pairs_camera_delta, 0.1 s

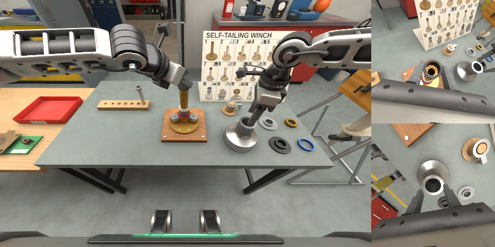R 234 -29 434, 0 64 77, 34 -72 60, 49. L -7 -145 422, 48 0 88, 76 49 -42, 42. Base. Head 0 50. Camera 470, 0 -64 -77

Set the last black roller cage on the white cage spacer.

R: position x=+0 y=+3 z=+3 grip=+29 | L: position x=+0 y=+4 z=+5 grip=-10 | base forward=+0 left=+0 turn_left=+0.0
